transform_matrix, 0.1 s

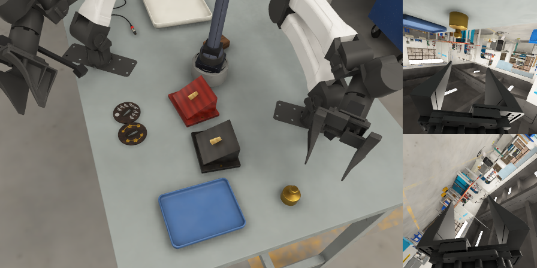R 349 -291 924, 92 26 -31, -1 78 62, 75. L 270 319 901, 93 -20 -31, 23 97 6, 75. Camera 732 135 1524, -58 -10 -80, -29 95 9
right matrix: -0.401 -0.011 0.916 0.349 0.568 0.782 0.258 -0.291 -0.719 0.624 -0.307 0.924; gripper: 0.075
left matrix: -0.288 0.226 0.931 0.270 0.128 0.972 -0.197 0.319 -0.949 0.063 -0.308 0.901; gripper: 0.075

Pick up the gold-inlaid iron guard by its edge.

right matrix: -0.445 -0.023 0.895 0.334 0.492 0.829 0.266 -0.252 -0.748 0.559 -0.357 0.928
